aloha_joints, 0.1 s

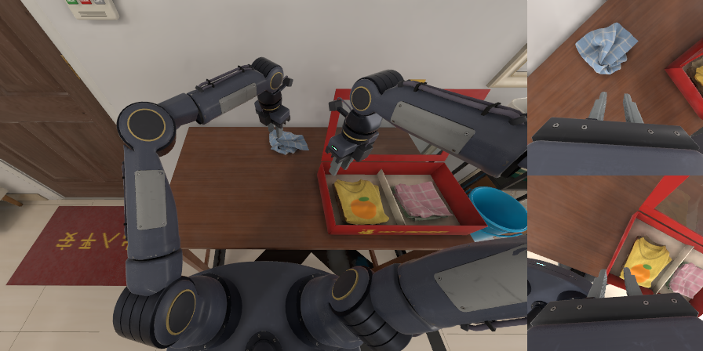R joints 38 10 59 104 -28 80 -2, 381 -209 217, 0 -1 -100, 49 -87 0, 30. L joints -8 57 44 59 -51 79 3, 585 -42 167, 15 -15 -98, -71 -70 1, 30. Torso joints 425. Base. Head 0 54. Camera 46 -1 649, 58 0 -81, 0 -100 0
[-0.144, 1.000, 0.776, 1.034, -0.897, 1.372, 0.050, 0.27, 0.667, 0.180, 1.025, 1.807, -0.493, 1.399, -0.030, 0.27, 0.425, 0.000, 0.000, 0.000, 0.001, 0.948]

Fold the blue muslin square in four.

[-0.203, 1.110, 0.745, 0.868, -0.922, 1.367, -0.005, 0.27, 0.667, 0.179, 1.025, 1.807, -0.492, 1.400, -0.031, 0.27, 0.425, 0.000, 0.000, 0.000, 0.003, 0.948]
